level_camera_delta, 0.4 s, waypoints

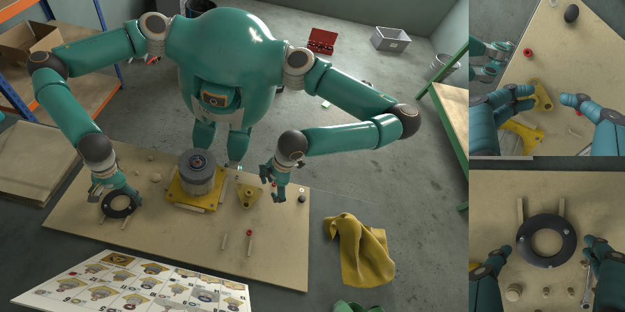R -278 718 322, -2 100 -9, -99 -1 14, 114, tips 0 -65 146, 12 66 147, -12 66 148. L 195 674 362, 0 100 0, 32 0 -95, 34, tips 0 26 130, 12 -25 130, -12 -25 130. Base. Camera 766, 10 81 58, 99 -12 0

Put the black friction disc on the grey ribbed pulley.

R500519500498502500505t500497499i500502499m500501499 L500500500500500500499t500500500i500501500m500499500 B500500500
